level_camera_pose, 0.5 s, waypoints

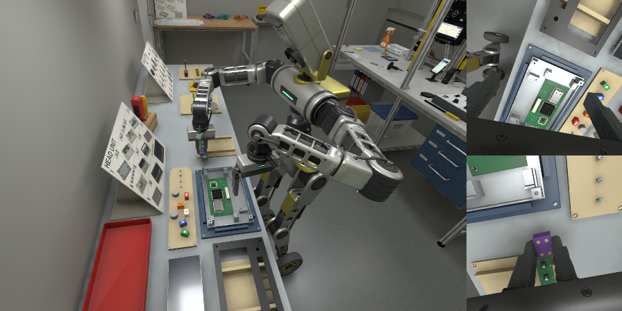R -105 692 852, 0 100 0, -97 0 -24, 21. L 91 552 515, 0 100 0, -93 0 -36, 110. Base. Camera 1645, 3 64 77, 100 -5 0
R474673463500600500403500476021 L523638379500600500407500464110 B500500500

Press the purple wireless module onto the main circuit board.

R486675437500600500402500482000
